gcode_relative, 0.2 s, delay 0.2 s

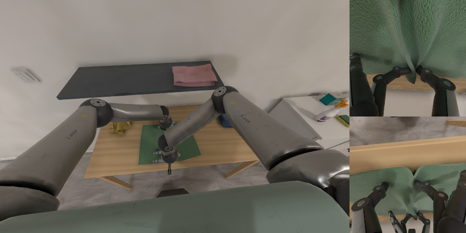R 392 -2 19, 31 1 -95, 1 100 1, 54, tips 0 -51 145, 23 103 129, 0 21 146, -23 100 131. L 607 1 17, 40 -1 -92, 1 100 0, 7, tips 0 25 142, 23 -97 134, 0 0 135, -23 -96 135. Base. Head -6 52. Camera 130 -7 765, 61 -6 -79, -10 -99 0

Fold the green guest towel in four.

T1 G91 G1 X0.0 Y0.0 Z0.0 A0.0 B0.0 C0.0 S47.8
T1 M100 (middle) 0.0 -2.4 0.1
T2 G91 G1 X0.0 Y0.0 Z0.0 A0.0 B0.0 C0.0 S0.0
T2 M100 (thumb) 0.0 -2.6 -1.5
T2 M100 (middle) 0.0 3.4 -2.1
T2 M100 (ring) 0.0 4.1 2.1
